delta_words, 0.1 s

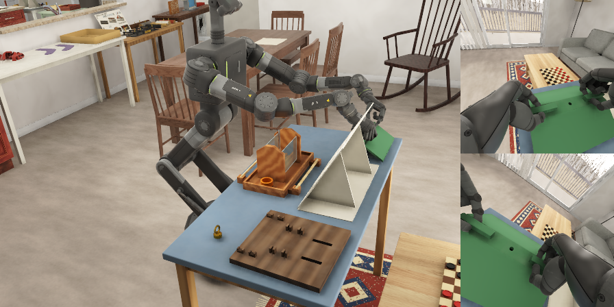R 507 801 1652, 5 99 9, 87 0 -49, 3, tips 18 33 106, 19 58 108, 7 43 71, -10 40 63, -21 39 57. L 583 784 1790, -32 77 -56, -87 -1 49, 2, tips 16 -34 124, 16 -59 124, 6 -44 69, -10 -41 61, -21 -40 56. Base. Camera 860, -3 44 90, 100 8 0

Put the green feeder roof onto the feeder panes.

R up 8 close 3t501510494i502489494m500500498r500500498l500501498 L up 7 tipaway 0 close 2t500491498i501506498m500500497r500500497l500500498 B500500500
